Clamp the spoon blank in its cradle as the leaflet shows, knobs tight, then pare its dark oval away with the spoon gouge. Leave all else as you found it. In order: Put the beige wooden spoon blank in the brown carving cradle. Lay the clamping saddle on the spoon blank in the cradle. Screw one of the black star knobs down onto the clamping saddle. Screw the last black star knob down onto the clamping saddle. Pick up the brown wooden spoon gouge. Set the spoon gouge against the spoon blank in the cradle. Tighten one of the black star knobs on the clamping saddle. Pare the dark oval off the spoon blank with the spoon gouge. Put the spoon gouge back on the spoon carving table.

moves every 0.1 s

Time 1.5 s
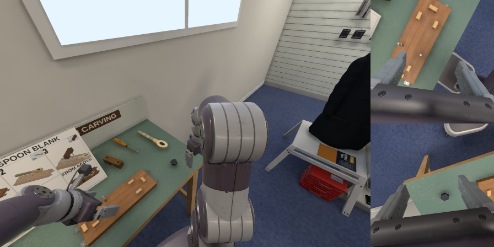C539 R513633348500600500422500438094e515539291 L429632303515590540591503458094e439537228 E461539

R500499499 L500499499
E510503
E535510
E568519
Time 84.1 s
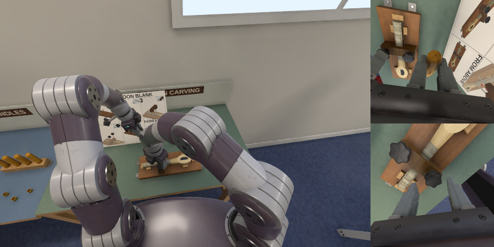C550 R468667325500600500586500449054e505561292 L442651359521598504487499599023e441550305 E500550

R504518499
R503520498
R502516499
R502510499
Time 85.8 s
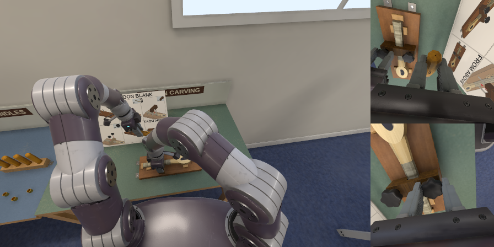C550 R468675325500600500495500400037e503566295 L442651359521598504487499599023e441549304 E500550

R502499498500554500500
R502499498500554500500
R502499498500553500500
R501499499500554500500
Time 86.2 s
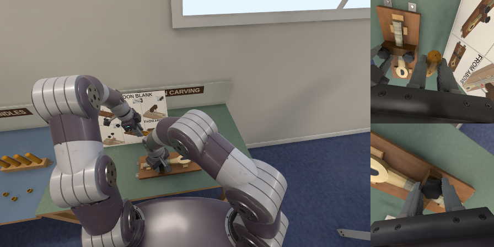C550 R469675325500600500426500432038e502566295 L442651359521598504487499599023e441549305 E500550

R501499499500555500500
R501499500500554500500
R501499500500554500490
R502499500500554500490
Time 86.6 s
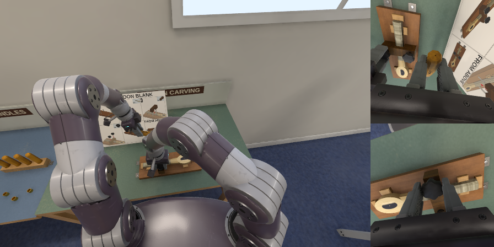C550 R468675325500600499400500504038e503566295 L442651359521598504487499599023e441550305 E500550

R502499500500551500490
R502499499500532500500
R502499499501513500500
hold
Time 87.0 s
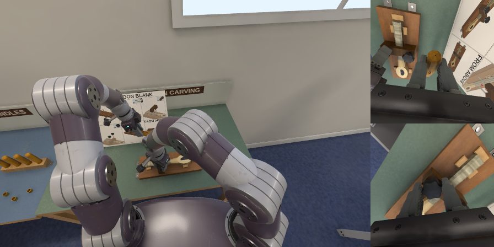C550 R468675325500600500413500549037e503566295 L442651359521598504487499599023e441550305 E500550

R502499499500502500500
hold
hold
R502499499500501500513
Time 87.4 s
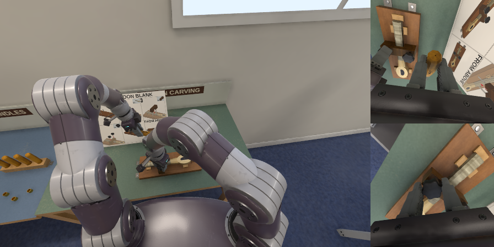C550 R468675325500600500413500550037e503566295 L442651359521598504487499599023e441550305 E500550

hold
hold
hold
R501495499
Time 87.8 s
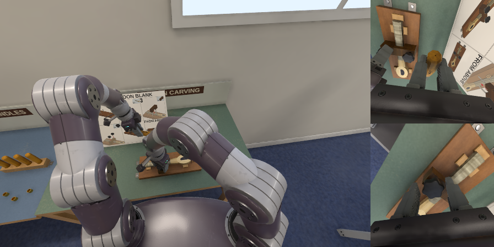C550 R468675325500600500414500551050e502566295 L442651359521598504487499599023e441550305 E500550

R500488499
R501481499501498500460
R502476500502495499460
R504478501503490499460
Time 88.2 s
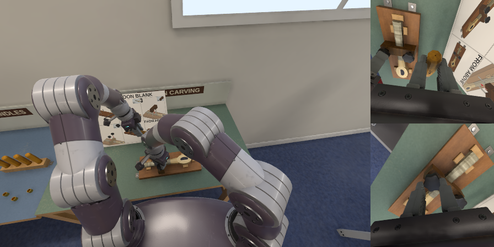C550 R469668325500600501412500548014e505562293 L442651359521598504487499599023e441550305 E500550

R505484503505483498486
R507491504507477498500 L503500495
R508496505508474498500 L506502488
R509498505508472498500 L511506477500499499500
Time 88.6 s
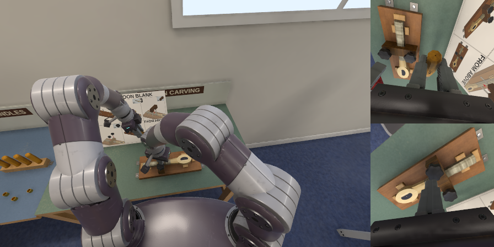C550 R471664327501599511402499518000e508558289 L443652357521598504487499599023e442549303 E500550

R508498505509471500500 L516512465
R508499505509472501500 L518516456
R508500505509472502500 L517516453
R507499505509472503500 L513513459
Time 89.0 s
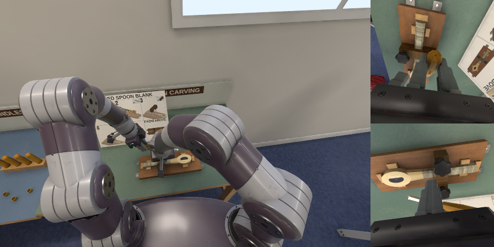C550 R474664330493597523403499474000e512555287 L449659340522598504486499599023e444546297 E500550

R508500505509472504500 L509508470e504495492
R507500505508475504500 L506503482e503495496
R506500504506479504500 L503500492500500501500
R505500504504482503500
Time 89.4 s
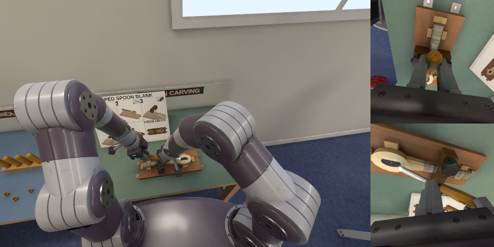C550 R477665332477593528420499440000e515554289 L452662331521598504486499599023e445545294 E500550

R506501504505482504500
R507503504505478506500
R508503503505474507500
R509503502504472508500
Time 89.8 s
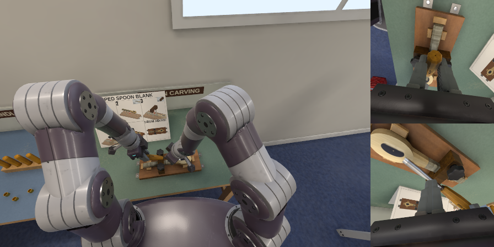C550 R480666334462589525445499417000e517552298 L452662331521598504486499599023e445545294 E500550

R509503502504472509500
R510505501503472509500
R511505501502472509500
R512506502501473510500
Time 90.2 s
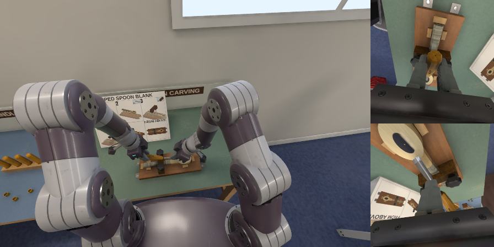C550 R484669335443582508484499401000e525557310 L452662331521598504486499599023e445545294 E500550

R512506501501476509500
R510504500501481508500 L501499499
R507502500500488506500
R504501499500495503500
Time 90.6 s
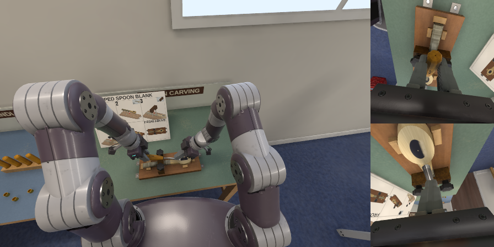C550 R488671336434575491513499401000e531564318 L452662331521598504486499599023e445545294 E500550

hold
hold
hold
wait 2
R499499500
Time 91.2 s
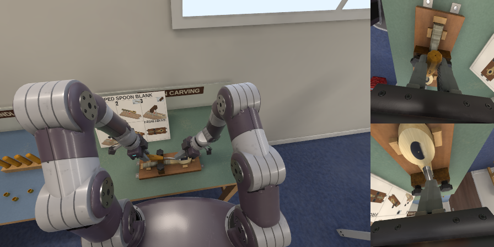C550 R488671336434574491514500401000e532564319 L452662331521598504486499599023e445545294 E500550

L500499499
hold
hold
R501504500500499500500 L500504499
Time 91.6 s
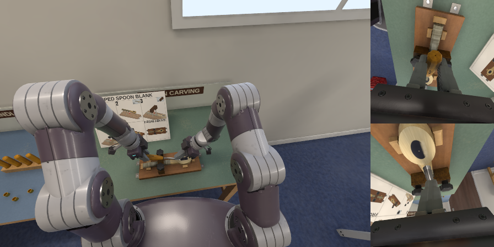C550 R488671336434574491514500401000e531564319 L452662331521598504486499599023e445545294 E500550

R502509501 L500507499
R503511502 L500507500
R503512501501500500500 L501505500
R502511500 L501503499
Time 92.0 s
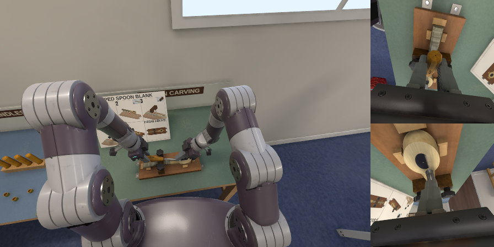C550 R489676337434574490515500401000e531568322 L452665331521598504486499599023e445547296 E500550

R501509499
R500506499
R500504499
hold
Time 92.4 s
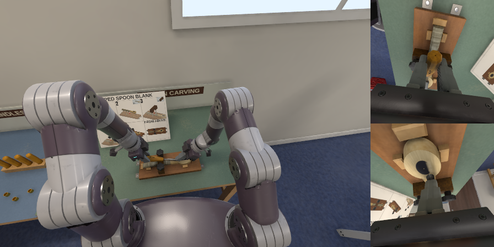C550 R489679338434574490515501401000e531571324 L451665331521598504486499599023e445547297 E500550

hold
hold
R500505499 L499499499
R503507499 L502499498
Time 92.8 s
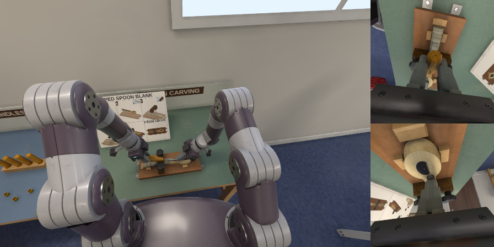C550 R489679338433574490515501401000e531571324 L451666331521598504485499599023e444547297 E500550

R520508502 L519498501
R536508504 L537499504
R530507503 L533500505
R510505501 L514500502499501498500
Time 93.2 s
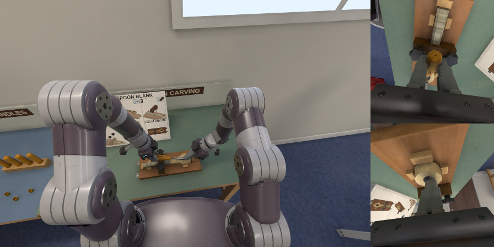C550 R500679340433574491515501401000e540572326 L461665333519598505485498599023e450547298 E500550

R479499497 L483499499
R458494495 L462499496
R466499495500500499500 L468499496
R490506498 L490500498
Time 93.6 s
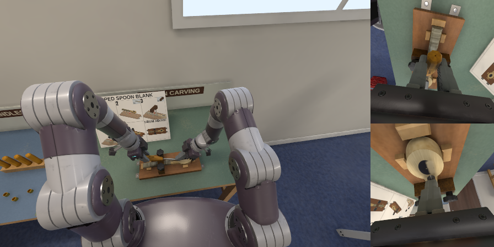C550 R489679338434575490515500401000e532571323 L451665331522598504486499599023e445547296 E500550

R522507502 L523500502
R542508505 L543500506
R534507504 L536501505
R509504501 L513501502
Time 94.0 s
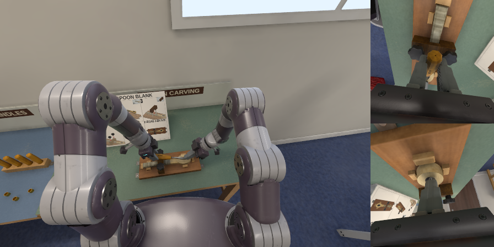C550 R500679340433574491515501401000e539572326 L461665334520598504485498599023e449547298 E500550

R477499497 L481500498
R455494495 L460499496
R464499495 L467500496
R490506498 L490501498
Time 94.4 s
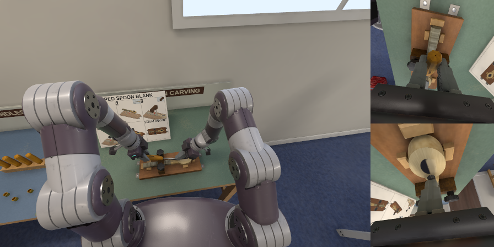C550 R489679339434575490515500401000e532571323 L451665332522597504486499599023e445547297 E500550

R523508502 L523500503
R543508505 L543500506
R534507504 L536500505
R509505501 L513501502
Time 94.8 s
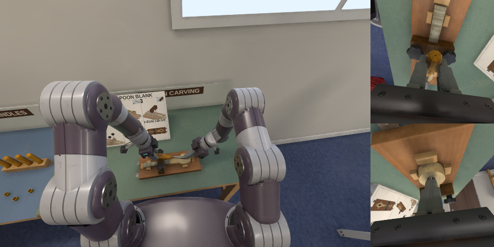C550 R500679341433574491515501401000e539572326 L461665334520598504485498599023e449547298 E500550

R477499497 L481500498
R456495495 L460499496
R464499495 L466500497
R490506497 L490501498
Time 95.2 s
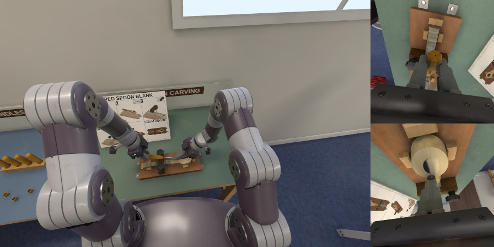C550 R489679340434575491515500401000e532571324 L451665333522597504486500599023e445548297 E500550

R523508502 L523500502
R542508505 L543500506
R534507504 L537501505
R510505501 L514501502
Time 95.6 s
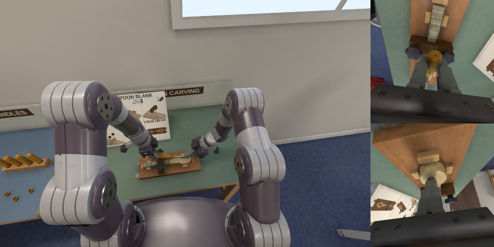C550 R499679342433574491515501401000e539572326 L461665335520598504485498599023e449548299 E500550

R479499498 L482500499
R458495496 L461499497
R466499496 L468500497
R491506497 L491501498
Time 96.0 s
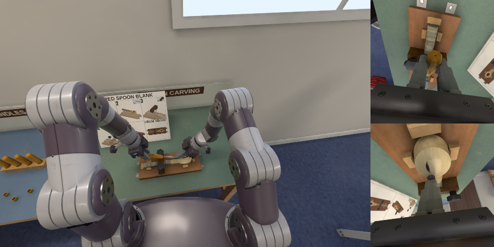C550 R489679341434575490515500401000e533571324 L452665334522597504486499599023e446548297 E500550

R522508501 L521500501
R540508504 L540500505
R531507504 L534501505
R509505501 L513501502
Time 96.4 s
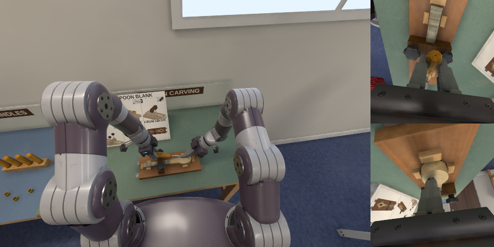C550 R499679343433574491515501401000e539572326 L461665336520598504485498599023e449548299 E500550

R481499498 L485500499
R463495496 L467500497
R471500496 L473500497
R489506498 L489501498
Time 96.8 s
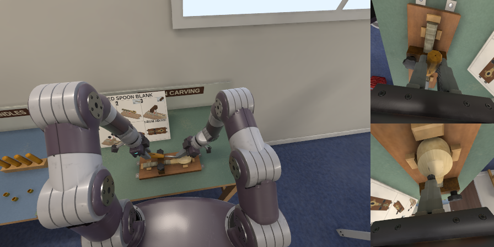C550 R490679342434575491515500401000e533571324 L452665335522598504486499599023e446548298 E500550

R501507498 L500500499
hold
R501507499
hold
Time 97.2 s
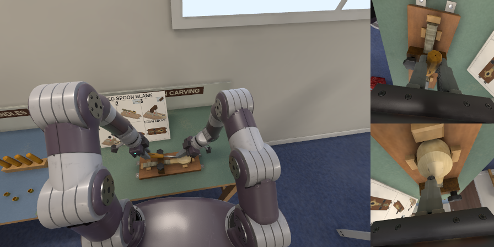C550 R489679342434574491515501401000e532572325 L452665335521598504486499599023e445548299 E500550

R503507499 L504501500
R516507501 L518500502
R529507503 L532501504
R525506503 L528501504
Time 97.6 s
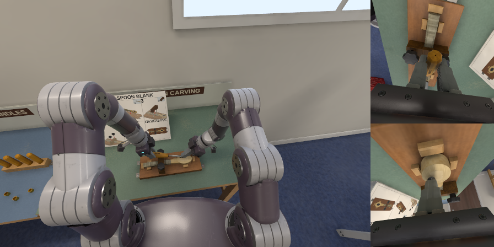C550 R498679343434574491515501401000e538573326 L459665337520598504485498599023e449548299 E500550

R509504501 L513501502
R485499497 L489500498
R469494494 L473499496
R474499495 L477500496
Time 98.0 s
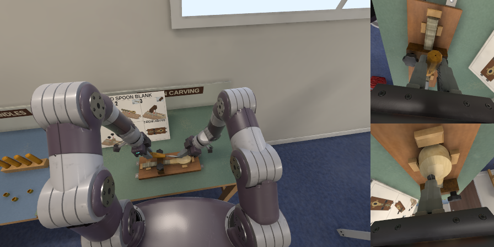C550 R490678342434575490515500401000e533571324 L453665335522598504486499599023e446548298 E500550

R493506497 L493501497
R517508501 L517500501
R532509503 L532500504
R526508503 L527501504
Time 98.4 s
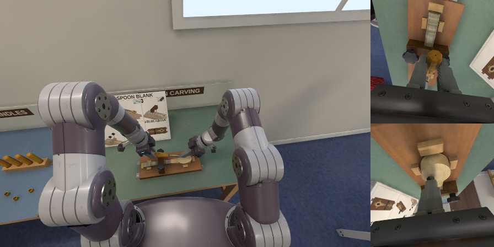C550 R497679344434574491515501401000e537572326 L459665337520598505485498599023e449548299 E500550

R508505501 L511501501
R483500496 L486500496
R465495491 L469499492
R471499492 L474500493
